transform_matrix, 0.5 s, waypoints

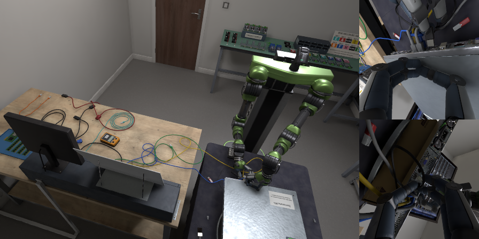R 664 -142 904, 83 54 12, -44 51 74, 3, tips 0 -11 143, 12 15 146, -12 4 142. L 728 -166 938, 6 -53 -85, 38 80 -47, 0, tips 0 3 127, 12 -5 128, -12 -5 130. Base. Camera 1465 -524 2107, -70 -11 -70, -24 97 8
right matrix: -0.337 -0.436 0.835 0.664 0.676 0.506 0.537 -0.142 -0.656 0.745 0.124 0.904; gripper: 0.003; thumb: 0.000 -0.011 0.143; index: 0.012 0.015 0.146; middle: -0.012 0.004 0.142
left matrix: -0.921 0.385 0.057 0.728 0.300 0.796 -0.525 -0.166 -0.247 -0.467 -0.849 0.938; gripper: 0.000; thumb: 0.000 0.003 0.127; index: 0.012 -0.005 0.128; middle: -0.012 -0.005 0.130
base: 0.000 0.000 0.000

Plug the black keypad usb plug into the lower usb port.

right matrix: -0.411 -0.272 0.870 0.666 0.719 0.489 0.493 -0.141 -0.560 0.828 -0.006 0.907; gripper: 0.000; thumb: 0.000 0.000 0.138; index: 0.012 0.014 0.146; middle: -0.012 -0.014 0.132
left matrix: -0.922 0.384 0.055 0.727 0.301 0.796 -0.525 -0.165 -0.245 -0.467 -0.850 0.930; thumb: 0.000 0.004 0.128; index: 0.012 -0.004 0.131
